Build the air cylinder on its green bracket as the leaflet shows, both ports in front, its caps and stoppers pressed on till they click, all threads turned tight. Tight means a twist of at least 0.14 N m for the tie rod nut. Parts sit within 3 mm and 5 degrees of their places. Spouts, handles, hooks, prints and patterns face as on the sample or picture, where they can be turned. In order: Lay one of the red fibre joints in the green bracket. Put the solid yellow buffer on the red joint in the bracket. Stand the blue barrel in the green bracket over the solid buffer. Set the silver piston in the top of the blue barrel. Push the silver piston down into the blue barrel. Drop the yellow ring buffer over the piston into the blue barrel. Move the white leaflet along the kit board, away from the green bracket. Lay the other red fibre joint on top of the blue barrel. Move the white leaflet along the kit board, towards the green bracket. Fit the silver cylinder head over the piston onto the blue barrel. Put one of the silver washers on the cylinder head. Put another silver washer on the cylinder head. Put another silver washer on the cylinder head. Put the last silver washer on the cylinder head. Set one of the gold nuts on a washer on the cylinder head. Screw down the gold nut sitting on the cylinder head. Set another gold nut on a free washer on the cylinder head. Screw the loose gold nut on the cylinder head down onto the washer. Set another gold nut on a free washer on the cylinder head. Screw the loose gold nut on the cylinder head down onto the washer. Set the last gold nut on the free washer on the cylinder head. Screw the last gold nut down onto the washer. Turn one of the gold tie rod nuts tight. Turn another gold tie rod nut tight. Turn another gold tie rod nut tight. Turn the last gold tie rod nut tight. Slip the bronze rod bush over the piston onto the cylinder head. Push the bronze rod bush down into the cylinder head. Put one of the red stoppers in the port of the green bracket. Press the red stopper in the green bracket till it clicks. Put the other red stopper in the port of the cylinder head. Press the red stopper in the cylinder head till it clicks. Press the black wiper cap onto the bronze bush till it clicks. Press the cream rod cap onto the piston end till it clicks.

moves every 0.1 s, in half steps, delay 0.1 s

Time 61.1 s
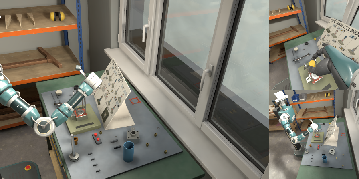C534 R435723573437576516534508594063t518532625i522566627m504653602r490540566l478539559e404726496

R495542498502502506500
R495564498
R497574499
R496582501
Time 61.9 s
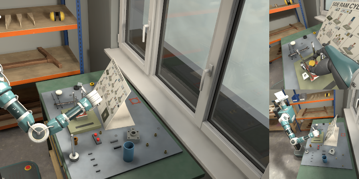C534 R434753572435574518534508594063t518532625i522566627m504653602r490540566l478539559e395736494

R496546501
R496522501
hold
hold
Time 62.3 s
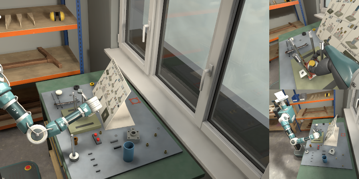C534 R434759572435574518535508594063t518532625i522566627m504653602r490540566l478539559e393738494

R498498501
R498500501
R500502500
R500506500
R498508501
R498510501
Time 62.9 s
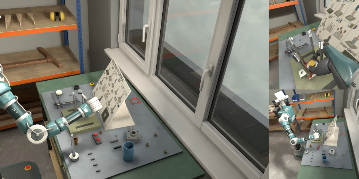C534 R434760572436574518535508594063t518532625i522566627m504653602r490540566l478539559e393738495

hold
hold
hold
Rt499492500i499505500
